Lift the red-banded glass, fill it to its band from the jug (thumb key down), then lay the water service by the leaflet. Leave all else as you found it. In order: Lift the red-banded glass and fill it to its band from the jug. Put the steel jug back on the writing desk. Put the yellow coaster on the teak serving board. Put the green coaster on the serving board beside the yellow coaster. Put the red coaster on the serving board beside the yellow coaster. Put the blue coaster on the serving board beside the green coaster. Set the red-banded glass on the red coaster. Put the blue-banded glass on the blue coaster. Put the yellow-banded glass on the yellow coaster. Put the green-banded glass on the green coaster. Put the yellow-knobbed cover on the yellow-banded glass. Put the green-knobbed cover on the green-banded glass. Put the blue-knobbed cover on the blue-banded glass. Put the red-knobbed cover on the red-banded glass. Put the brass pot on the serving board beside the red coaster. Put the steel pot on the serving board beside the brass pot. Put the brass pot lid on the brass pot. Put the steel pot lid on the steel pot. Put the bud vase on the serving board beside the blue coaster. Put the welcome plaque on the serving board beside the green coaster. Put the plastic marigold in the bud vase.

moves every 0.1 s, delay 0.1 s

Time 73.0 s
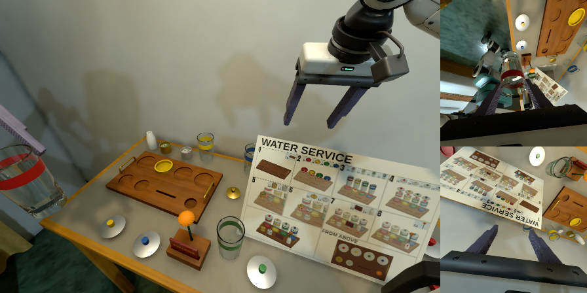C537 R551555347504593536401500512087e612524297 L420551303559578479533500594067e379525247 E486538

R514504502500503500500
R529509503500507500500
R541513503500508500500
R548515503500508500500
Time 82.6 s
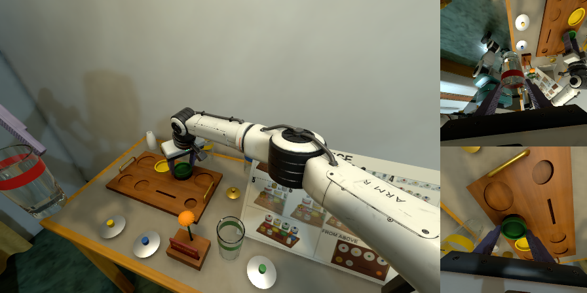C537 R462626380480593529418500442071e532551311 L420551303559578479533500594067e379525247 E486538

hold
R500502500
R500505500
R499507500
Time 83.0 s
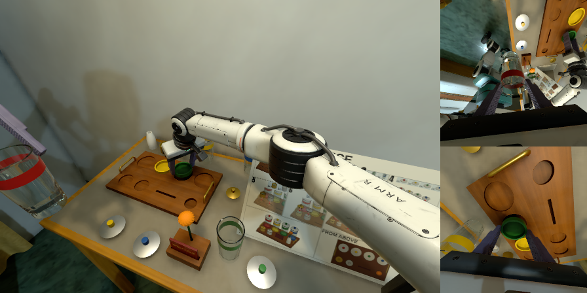C537 R463627380480593529418500442071e532552311 L420551303559578479533500594067e379525247 E486538

R499507501
R500508500
R501508500
R500506500
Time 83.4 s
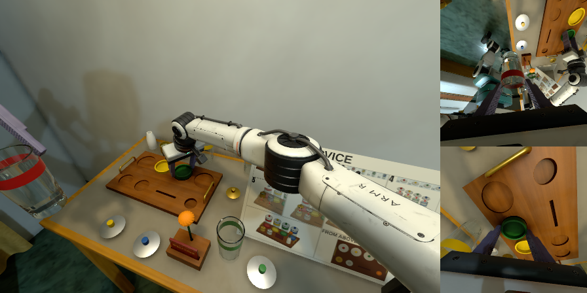C537 R462630380479593529418500442071e530554310 L420551303559578479533500594067e379525247 E486538

hold
hold
hold
R500501500500500500516
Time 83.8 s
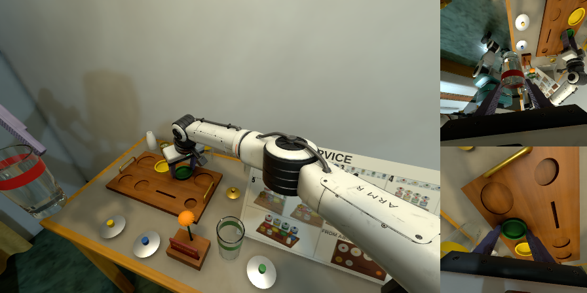C537 R462631380480593529418500442071e530554310 L420551303559578479533500594067e379525247 E486538

hold
hold
hold
hold
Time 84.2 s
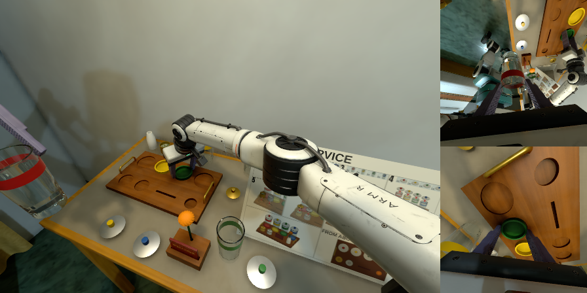C537 R462631380480594529418500442087e530554310 L420551303559578479533500594067e379525247 E486538

hold
R501492498
R504479493e523484511
R510469486499503501500
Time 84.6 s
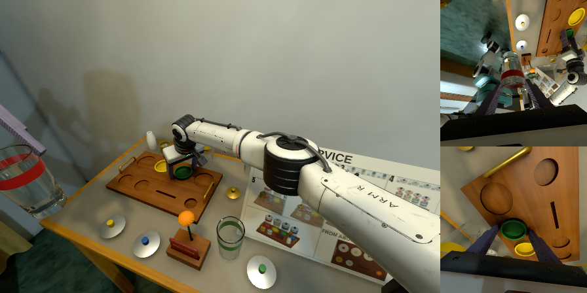C537 R463627379479593530418500442087e534551312 L420551303559578479533500594067e379525247 E486538

R517466477496507502500
R521467471494511502500
R523471466493515502500
R524473463492517502500
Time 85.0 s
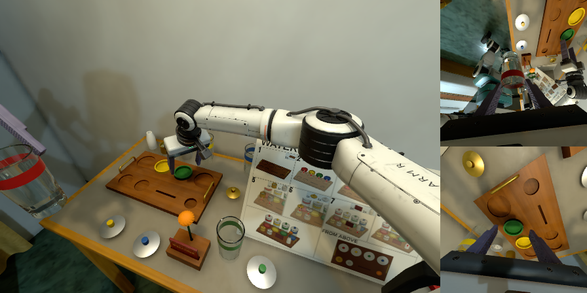C537 R471613367481595527410494456087e552542318 L420551303559578479533500594067e379525247 E486538

R525473462491517503500
R525473462491517503500e531483500
R525472463491517502500e529482498
R526473463491517502500e527486497
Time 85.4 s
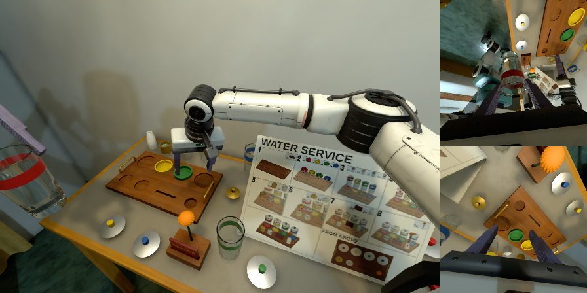C537 R482601351483596520403486482087e567535318 L420551303559578479533500594067e379525247 E486538

R526474463491517502500e529487495
R530475463491517502500
R534477464491517502500
R539482466492515502500
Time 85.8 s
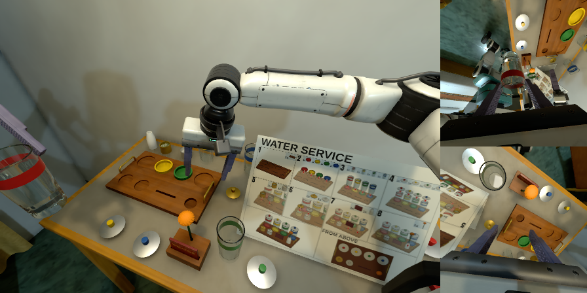C537 R496590335483598513402482510087e581530315 L420551303559578479533500594067e379525247 E486538

R544487469493513502500
R547492473493512501500
R550497477494510501500
R551500480495509501500e548503469
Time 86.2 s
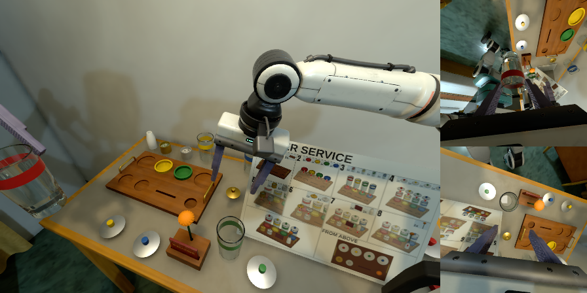C537 R513586325482598508406481527087e602531306 L420551303559578479533500594067e379525247 E486538

R552502482495508501500
R552502482495508501500
R552503482496508500500
R552503482496508500500
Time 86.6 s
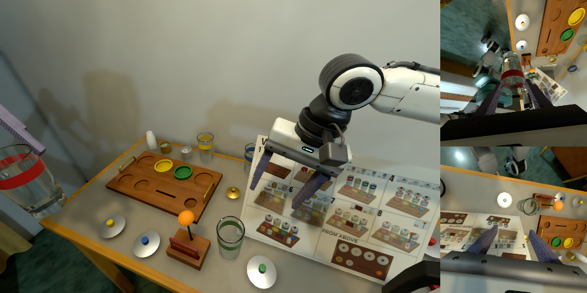C537 R539587316481598505411481541087e622534289 L420551303559578479533500594067e379525247 E486538

R552503482496507501500
R552503483496507501500
R552503483496508500500
R551502482496508500500
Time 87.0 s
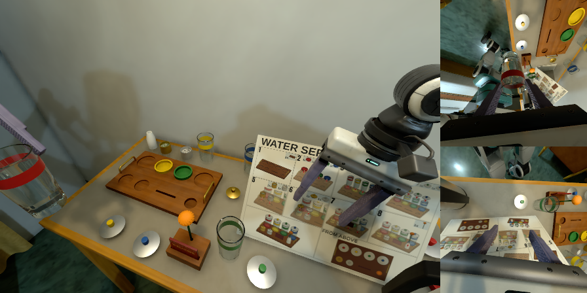C537 R559588310479598502416481551087e635538264 L420551303559578479533500594067e379525247 E486538

R551502483496508501500
R552503483496508501500e506508449 Le500500501
R551503483496507500500e502509454
R551503483496507500500e499507458
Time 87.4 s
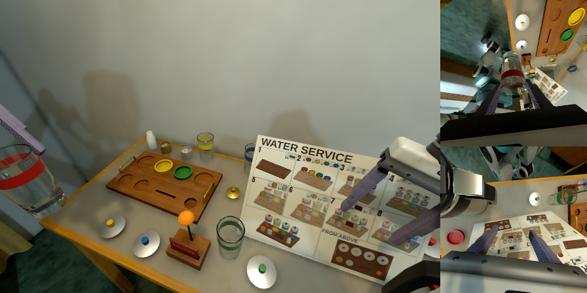C537 R582590302477597499423483562087e639542240 L420551303559578479533500594067e379526247 E486538

R551503482496508500500e497505461
R551503482496508501500 Le500498498
R551503483496507501500e495494471
R551504483496508500500e495485476
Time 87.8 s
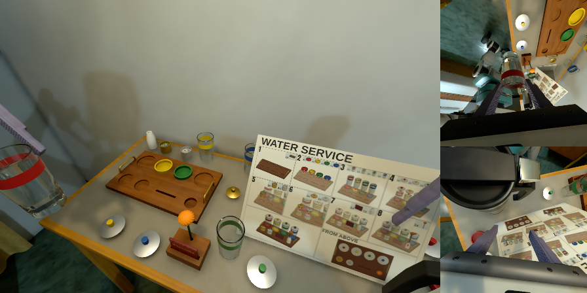C537 R605591295475597496431485571087e637542224 L420551303559578479533500594067e379525247 E486538

R551504483496508500500e495484481 Le500499499
R550509485496509500500
R548518488495511500500
R541529493494512501500
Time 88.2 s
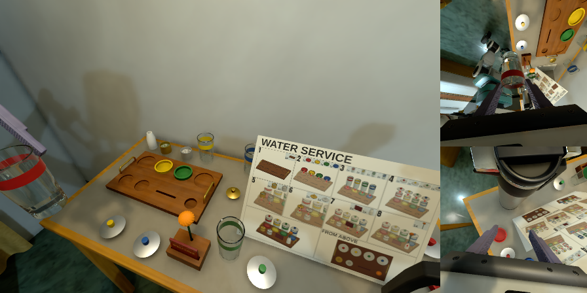C537 R630596288472596493444489582087e636537218 L420551303559578479533500594067e379525247 E486538

R530540498494513501500
R518548504494514501500
R508551508494513501500
R503547509495511501500e505508519
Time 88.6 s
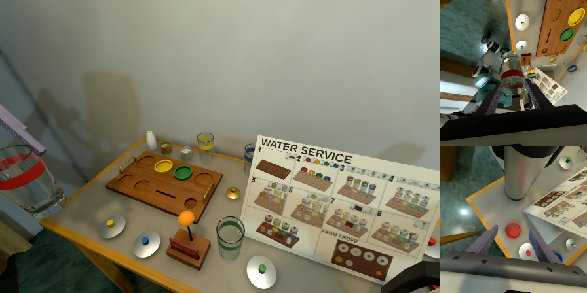C537 R639613288468594490460495591087e638538225 L420551303559578479533500594067e379525247 E486538

R500537508497509500500
R500523506498506499500
R500509502
hold
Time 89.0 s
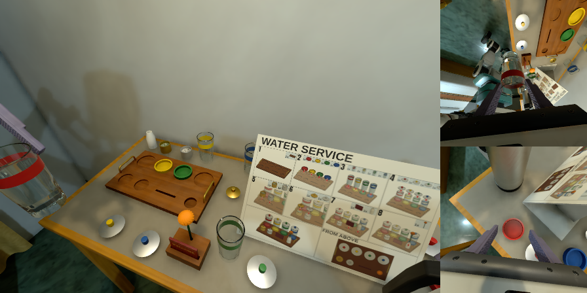C537 R639626291466593489470500596087e638539230 L420550303559578479533500594067e379524247 E486538

hold
hold
R497508499500500501500
R495515498
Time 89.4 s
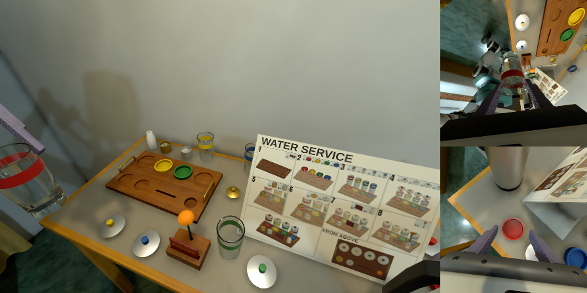C537 R639626291466594490470500596087e638539230 L420550303559578479533500594067e379525247 E486538

R494516498
R495514498
R497509499
hold
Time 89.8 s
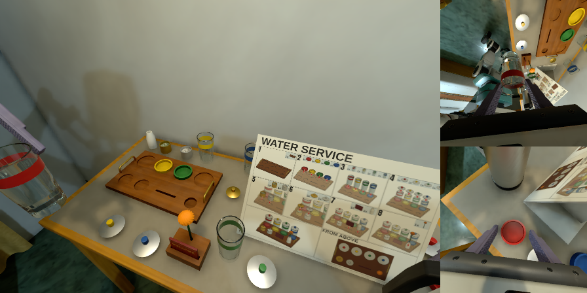C537 R636633290465593489470500596087e639540231 L420551303559578479533500594067e379525247 E486538

hold
R500500500500499500460
R500500499500499500460
R501500499500500500460
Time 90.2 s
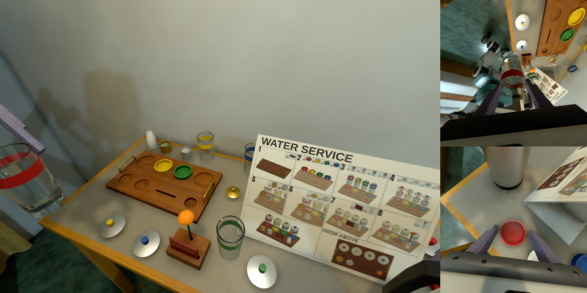C537 R636633290466593489470500595087e639540231 L420551303559578479533500594067e379525247 E486538

hold
R500500500500500500460
R500500500500500500490
R500498500500500500490
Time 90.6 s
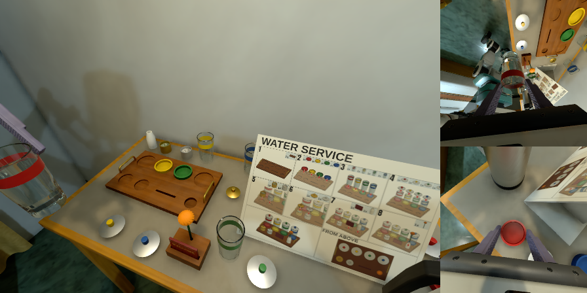C537 R636633289466593489470500595070e639540231 L420551303559578479533500594067e379525247 E486538

R500486500500500500490
R499472500
R497459501500501500500
R494452501e498497487
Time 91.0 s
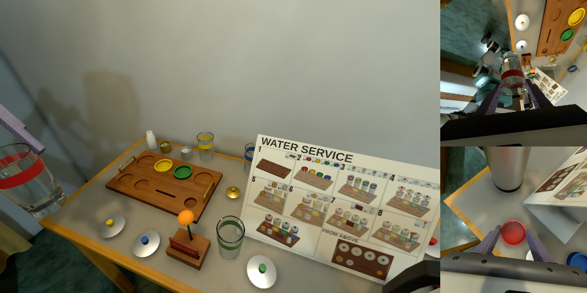C537 R636622290466594490471500596070e638538227 L420551303559578479533500594067e379525247 E486538

R493449501500501501500
R492449502500501501500
R490450502499502501500
R488450503499502501500
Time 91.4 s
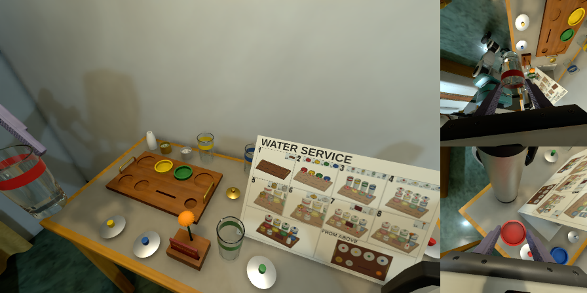C537 R633603290466594491472499596070e637537224 L420551303559578479533500594067e379525247 E486538

R481453504500503501500e499481501
R473458506500505501500e498476500
R463466509500506501500
R456476511500507501500
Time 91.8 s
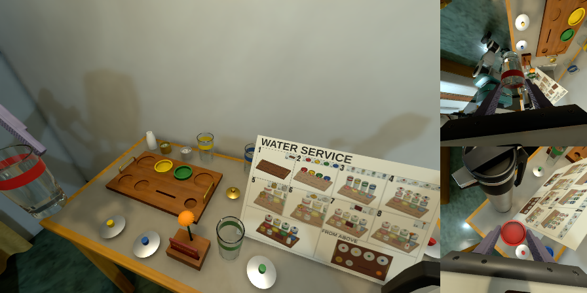C537 R623583293466594493478499598070e637530224 L420551303559578479533500594067e379525247 E486538

R452487512500509501500
R450494512500509502500
R449498513500509502500
R449499513500509501500
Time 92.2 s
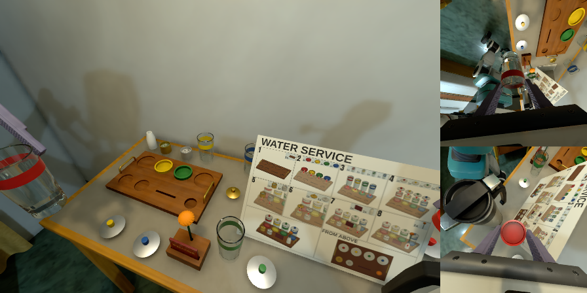C537 R599577298465594498493500600070e637529227 L420551303559578479533500594067e379525247 E486538

R449500513500509501500
R449500513500510501500
R449500513500510501500
R451500512501509501500
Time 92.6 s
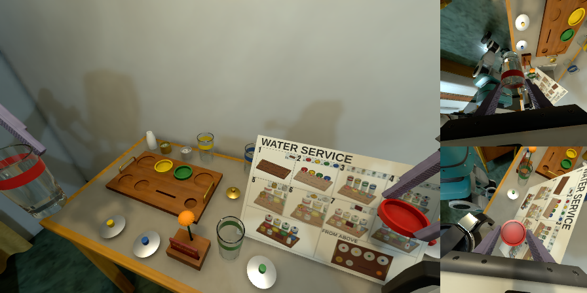C537 R576577303465594503508500600070e639529239 L420551303559578479533500594067e379525247 E486538

R460500510501507501500
R471500507500505501500
R485500504
R495499502
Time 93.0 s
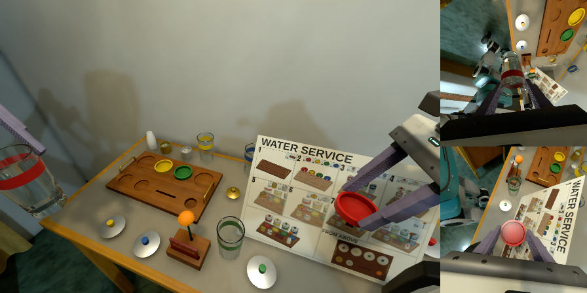C537 R563577306465594506515500599070e638532250 L420551303559578479533500594067e379525247 E486538

hold
hold
hold
hold
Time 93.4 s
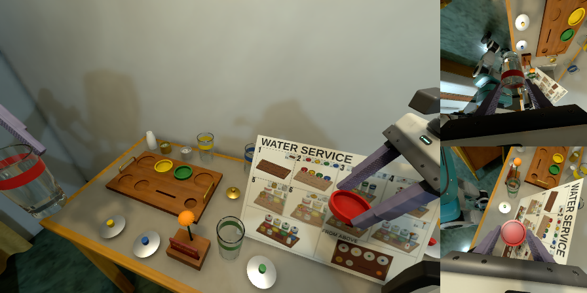C537 R563577306465593506515500599070e638532250 L420551303559578479533500594067e379525247 E486538

R501501500
hold
R501500499
hold
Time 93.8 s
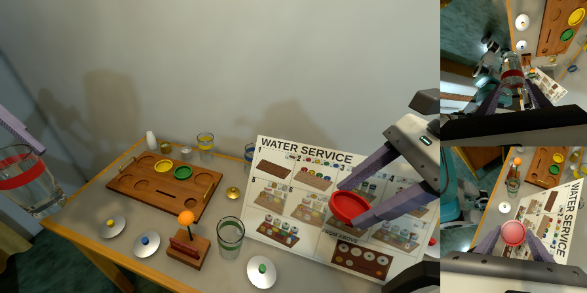C537 R563578306465593506515500599070e638532250 L420551303559578479533500594067e379525247 E486538

hold
hold
B500500503
B500500512
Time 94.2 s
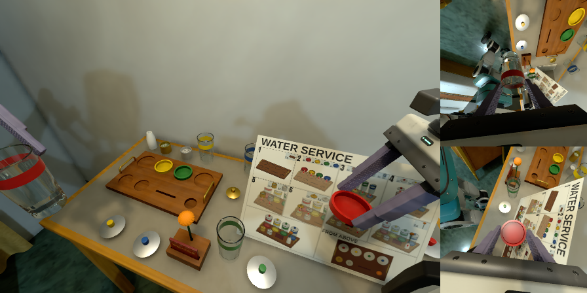C537 R563577306465593506515500599070e638532250 L420551303559578479533500594067e379525247 E486538

B500500524
L498499499 B500500536
R499500500 B500500546
B500500556
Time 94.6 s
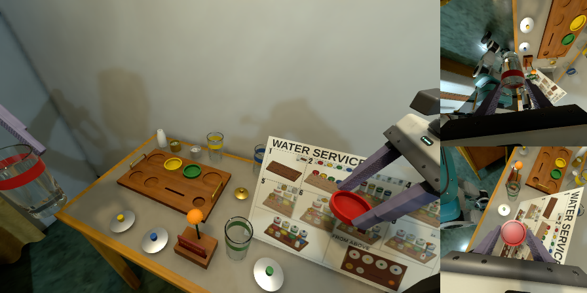C537 R563577306465593506515500599070e638532250 L419551303559578479533500594067e378525247 E486538

B500500564
B500500569
R500499500 B500500573
L500499499 B500500575
